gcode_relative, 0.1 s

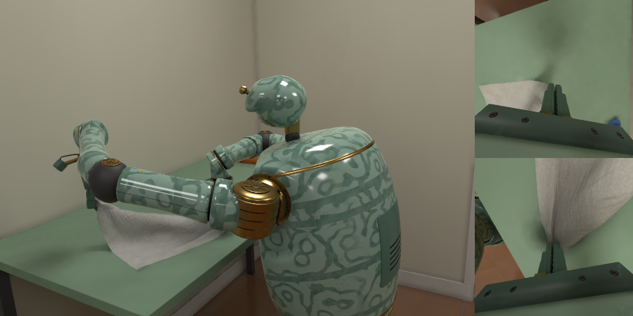R 404 -76 25, 1 -1 -100, 100 -3 1, 2. L 677 201 144, 21 0 -98, 82 -54 18, 2. Base. Camera -308 953 548, 52 -82 -24, -85 -52 -5

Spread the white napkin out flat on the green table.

T1 G91 G1 X0.0 Y0.0 Z0.0 A0.0 B0.0 C0.0 S0.7
T2 G91 G1 X6.5 Y-1.6 Z-14.9 A-0.1 B0.3 C0.4 S3.8
